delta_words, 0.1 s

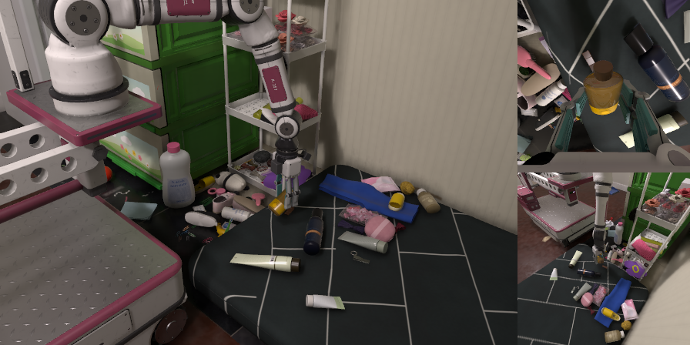R 79 806 1165, -2 100 -4, 54 -2 -84, 53. Camera 973, 0 52 85, 100 0 0

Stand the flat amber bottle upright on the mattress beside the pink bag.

R right 17 up 11 away 11 tipaway 5 cw 3 tipright 8 close 13
